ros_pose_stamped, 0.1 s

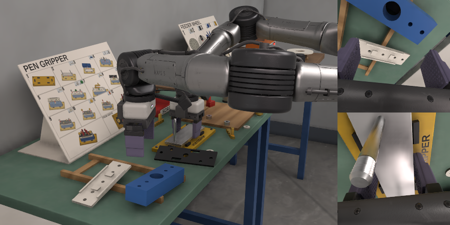R 542 -124 32, 0 1 -100, -95 31 0, 56. L 601 232 139, 0 0 -100, 0 100 0, 94. Base. Camera 379 1118 518, 16 -93 -32, -99 -17 0
right_pose: {position: {x: 0.5425, y: -0.1239, z: 0.0319}, orientation: {x: -0.589, y: 0.808, z: 0.002, w: 0.004}}
right_gripper: {position: 0.0555}
left_pose: {position: {x: 0.6005, y: 0.2319, z: 0.1386}, orientation: {x: 0.000, y: -1.000, z: 0.000, w: 0.000}}
left_gripper: {position: 0.0940}
base: {forward: 0.0000, left: 0.0000, turn_left: 0.000}

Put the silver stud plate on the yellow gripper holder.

right_pose: {position: {x: 0.5424, y: -0.1240, z: 0.0269}, orientation: {x: -0.589, y: 0.808, z: 0.003, w: 0.007}}
right_gripper: {position: 0.0469}
left_pose: {position: {x: 0.6007, y: 0.2317, z: 0.1387}, orientation: {x: 0.000, y: -1.000, z: 0.000, w: 0.000}}
base: {forward: 0.0000, left: 0.0001, turn_left: 0.000}
